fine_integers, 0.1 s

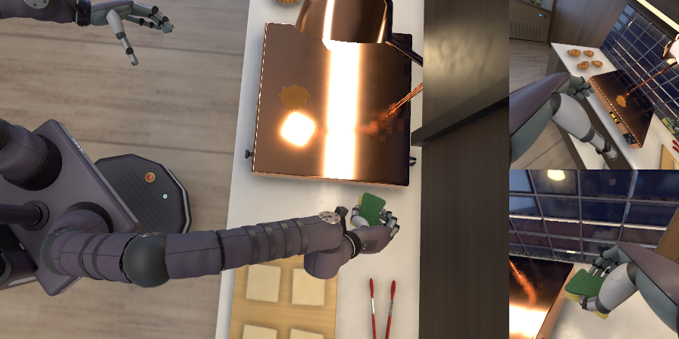R 716 -612 139, 54 24 -81, 59 -79 15, 46, tips 15 10 140, 21 70 141, 4 70 140, -13 67 136, -28 68 121. L 544 69 259, 17 -88 -44, -93 -29 21, 114, tips 15 24 137, 21 -109 141, 4 -109 141, -13 -110 136, -28 -111 118. Camera 450 -441 1083, 11 12 -99, 77 -64 0
71616,-61166,13914,-27699,-9908,-9530,4574,1540,963,14004,2116,7024,14074,395,7049,14049,-1259,6734,13636,-2782,6780,12066,54424,6907,25891,18199,-11708,9309,11420,1503,2438,13741,2106,-10926,14062,400,-10931,14050,-1255,-10998,13595,-2806,-11108,11815

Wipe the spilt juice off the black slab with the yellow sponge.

71562,-60971,13872,-27692,-9907,-9533,3123,1479,1531,13982,2116,6924,14074,408,6902,13973,-1300,6519,13619,-2782,6753,12062,54419,6924,25891,18192,-11707,9323,11420,1503,2438,13741,2106,-10926,14062,400,-10931,14051,-1255,-10998,13595,-2806,-11108,11815
